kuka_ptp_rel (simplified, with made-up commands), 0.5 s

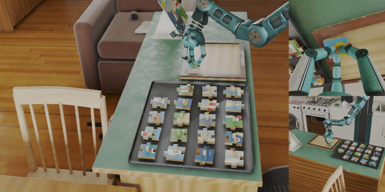R joints 47 36 70 40 -97 107, 472 -316 58, 0 0 -100, -82 -57 0, 8, tips 0 -12 152, 11 6 152, -10 6 152. Torso joints 674. Base. Camera 618 1096 879, 5 -82 -57, -100 0 -7

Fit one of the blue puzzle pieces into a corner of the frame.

PTP_REL {A1 -0.25, A2 0.27, A3 -1.09, A4 0.11, A5 -0.02, A6 -1.26}
GRIP(0.0)
